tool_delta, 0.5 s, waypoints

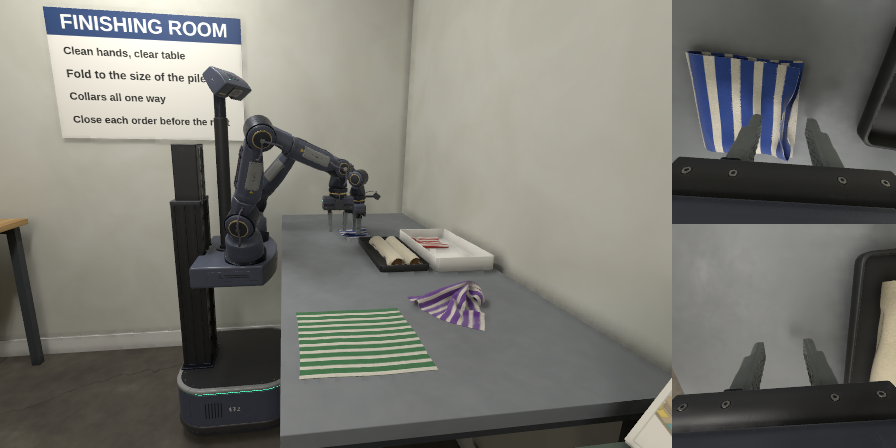R 10 314 1305, 0 100 0, 99 0 15, 41. L 93 366 1499, -1 100 6, 19 6 -98, 48. Base. Camera 401, 0 22 97, 100 -1 0

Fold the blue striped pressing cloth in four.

R500500500 L501464497489499501465 B500500500
